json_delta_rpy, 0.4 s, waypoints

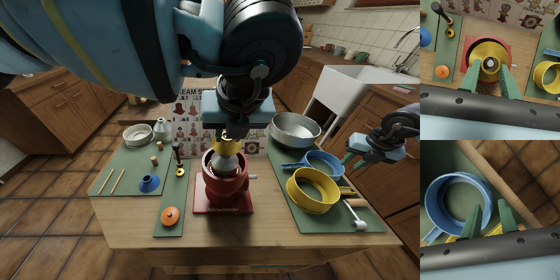R 523 -503 891, 15 -10 -98, -50 -86 1, 28. L 455 -42 1077, 39 1 -92, 1 -100 0, 32. Base. Head 0 42. Camera 208 0 1287, 74 0 -67, 0 -100 0

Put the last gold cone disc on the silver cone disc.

{"right": {"position": {"x": 0.2, "y": 0.2, "z": 0.6}, "rotation": {"roll": 0.0, "pitch": -0.1, "yaw": 0.0}}, "left": {"position": {"x": 0.0, "y": -0.3, "z": -27.9}, "rotation": {"roll": 0.4, "pitch": 0.2, "yaw": -0.1}, "grip": 0.24}, "base": {"forward": -0.9, "left": 0.0, "turn_left": 0.0}}
